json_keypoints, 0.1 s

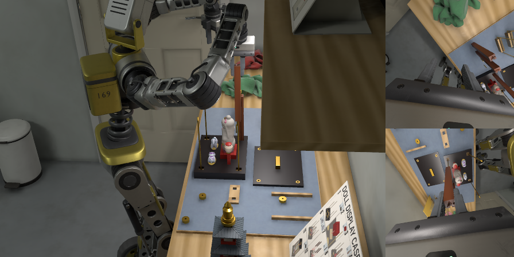R 359 -252 443, 6 13 -99, -91 41 0, 20. L 461 310 304, 0 0 -100, 31 -95 0, 57. Base. Camera -165 -1656 1186, 21 82 -54, 96 -28 -6
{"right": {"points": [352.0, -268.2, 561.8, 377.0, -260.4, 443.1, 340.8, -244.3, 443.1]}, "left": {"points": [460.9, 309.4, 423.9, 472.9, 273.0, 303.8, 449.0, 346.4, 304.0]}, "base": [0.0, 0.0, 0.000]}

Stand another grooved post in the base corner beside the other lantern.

{"right": {"points": [352.0, -268.3, 529.9, 368.1, -256.6, 411.2, 349.4, -248.3, 411.2]}, "left": {"points": [461.0, 309.3, 423.8, 473.0, 272.9, 303.7, 449.1, 346.3, 303.9]}}
